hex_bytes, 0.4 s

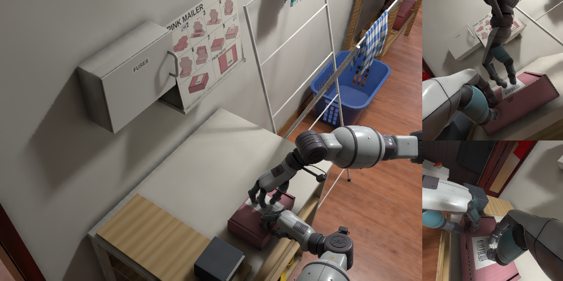R 200 1226 878, -6 100 -2, -96 -6 -26, 21, tips 21 42 153, 30 74 155, 4 92 160. L 204 1244 783, -48 81 35, 65 59 -48, 15, tips 21 -40 153, 30 -75 155, 6 -75 154. Base. Camera 2094, 0 73 69, 100 0 0

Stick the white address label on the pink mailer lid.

8C3774803800800800E3D8008008008008008007FE7587CA800800800800800800E527FB7EC805800800800800800800800800800
